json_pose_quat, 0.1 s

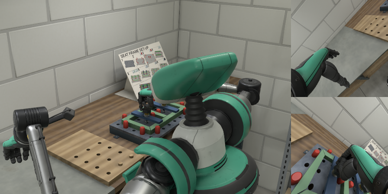R 535 -350 121, 29 -1 -96, 96 -1 29, 0, tips 21 44 80, 18 48 125, 6 43 74, -10 40 66, -22 39 60. L 361 382 270, 0 0 -100, -97 24 0, 96, tips 15 12 123, 21 -106 124, 4 -106 125, -13 -107 122, -28 -104 102. Base. Camera -336 800 804, 55 -74 -40, -80 -60 1
{"right": {"position": [0.535, -0.350, 0.121], "rotation": [0.106, 0.702, 0.697, 0.102], "gripper": 0.000, "thumb": [0.021, 0.044, 0.080], "index": [0.018, 0.048, 0.125], "middle": [0.006, 0.043, 0.074], "ring": [-0.010, 0.040, 0.066], "little": [-0.022, 0.039, 0.060]}, "left": {"position": [0.361, 0.382, 0.270], "rotation": [0.001, 0.616, -0.788, 0.002], "gripper": 0.096, "thumb": [0.015, 0.012, 0.123], "index": [0.021, -0.106, 0.124], "middle": [0.004, -0.106, 0.125], "ring": [-0.013, -0.107, 0.122], "little": [-0.028, -0.104, 0.102]}, "base": [0.000, 0.000, 0.000]}

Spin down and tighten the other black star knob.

{"right": {"position": [0.527, -0.380, 0.121], "rotation": [0.109, 0.702, 0.696, 0.104], "thumb": [0.021, 0.044, 0.081], "index": [0.017, 0.049, 0.124], "ring": [-0.010, 0.040, 0.067]}, "left": {"position": [0.359, 0.382, 0.270], "rotation": [0.000, 0.616, -0.788, 0.003]}}
